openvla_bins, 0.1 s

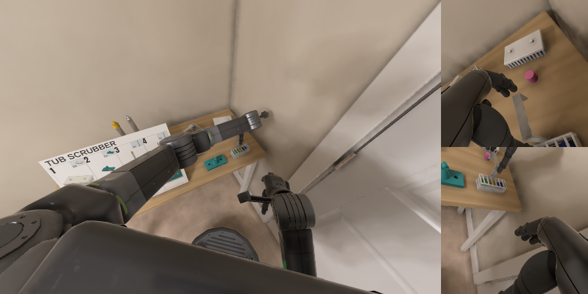R 160 172 533, 0 61 79, 21 -78 59, 96, tips 15 -12 123, 21 106 124, 4 106 125, -13 107 122, -28 104 102. L 77 -57 793, 0 61 79, 56 66 -51, 85, tips 15 4 124, 24 -97 125, 6 -97 126, -10 -40 66, -22 -39 60. Base. Head 12 52. Camera 1437, 0 -61 -79

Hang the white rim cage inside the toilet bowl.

128 128 128 128 128 128 255 128 128 128 128 128 128 128 128 128 128 128 128 128 128 128 128 129 130 128 128 128 226 128 128 128 128 128 128 128 128 128 128 128 128 128 128 128 128 128 128 128 128
